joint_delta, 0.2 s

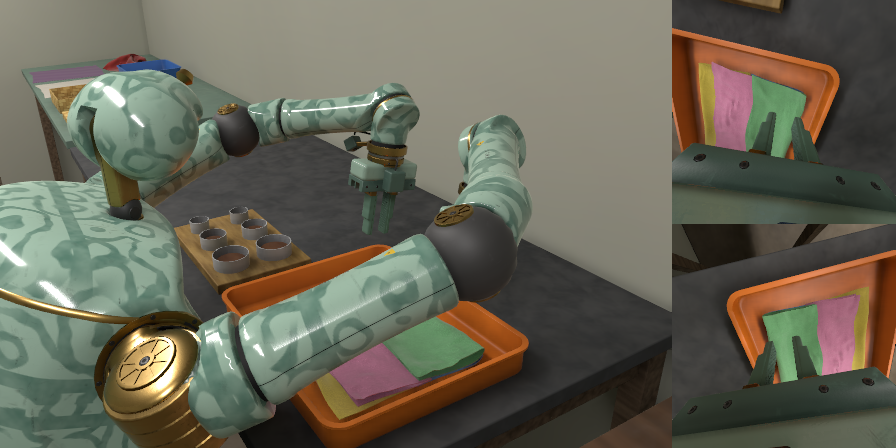R joints 133 20 -104 71 -103 120 -81, 608 -126 134, -16 0 -99, -99 1 16, 24. L joints 126 19 -94 68 -116 130 -89, 614 123 134, -18 0 -98, 98 -2 -18, 23. Torso joints 123. Base. Camera 57 -733 606, 44 80 -41, 87 -50 -4

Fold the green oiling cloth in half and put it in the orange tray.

R508509506520497496515500 L506510507522499497515500 B500500500
